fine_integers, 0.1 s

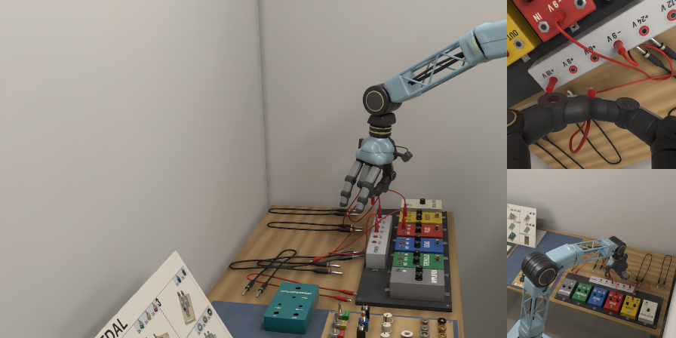R 662 -196 146, 9 -3 -100, 40 91 1, 0, tips 0 -11 157, 30 101 173, 0 6 157, -30 95 176. Base. Camera 241 1500 722, 41 -87 -27, -91 -41 -5
66233,-19631,14588,6295,29803,-183,0,0,-1070,15672,3034,10117,17336,0,612,15726,-3034,9487,17601,0,0,0

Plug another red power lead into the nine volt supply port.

66203,-20862,11778,6733,29382,-497,0,0,243,14838,3034,9517,17636,0,-1278,14395,-3034,9524,17557,-1,-1,1
